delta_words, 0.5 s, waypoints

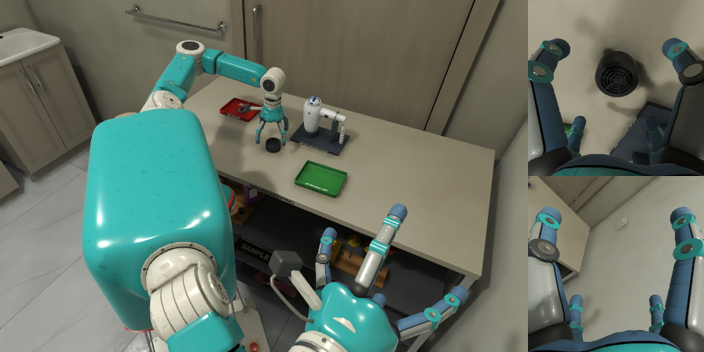R 134 327 204, 62 7 78, 78 -13 -61, 126, tips 0 -73 123, 72 0 123, 0 72 123, -72 0 123. L 23 730 999, 0 100 -1, -60 0 80, 116, tips 0 65 123, 64 0 123, 0 -64 123, -65 0 123. Base. Camera 796, -1 69 73, 100 1 0

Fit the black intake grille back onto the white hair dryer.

R right 0 L right 4 down 20 tipaway 0 close 25t500488500i487500500m500513500r512500500 B500500500
